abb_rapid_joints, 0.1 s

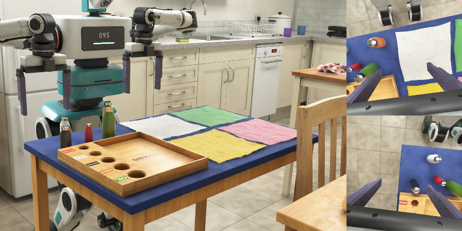R joints 102 68 -90 98 -84 100 -150, 447 -391 143, 0 0 -100, 0 100 0, 128. L joints 106 9 -90 85 105 -93 76, 441 -13 168, 0 0 -100, 0 100 0, 128. Torso joints 245. Base. Camera 1679 -920 480, -73 63 -26, 64 77 3
T_ROB_R: MoveAbsJ [101.9,68.2,-90.2,97.6,-84.1,100.1,-150.0], vmax, fine, tool0;
T_ROB_R: g_MoveTo 128.0;
T_ROB_L: MoveAbsJ [105.6,9.4,-90.5,84.7,105.1,-93.4,75.8], vmax, fine, tool0;
T_ROB_L: g_MoveTo 128.0;
Set_torso [245.4];
Set_base [0.0,0.0,0.0];

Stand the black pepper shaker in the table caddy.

T_ROB_R: MoveAbsJ [102.0,68.4,-90.2,98.0,-84.1,100.1,-149.9], vmax, fine, tool0;
T_ROB_L: MoveAbsJ [105.7,9.5,-90.4,85.1,105.2,-93.5,76.1], vmax, fine, tool0;
Set_base [43.5,0.7,2.0];
